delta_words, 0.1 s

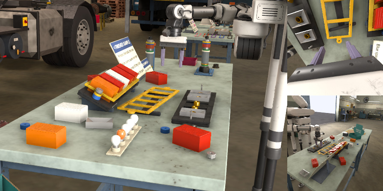R 135 293 1690, -2 100 -9, -97 0 24, 68. Base. Camera 427, 1 25 97, 100 -4 0

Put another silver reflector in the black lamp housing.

R left 5 down 2 away 38 tipaway 1 cw 9 B500500500
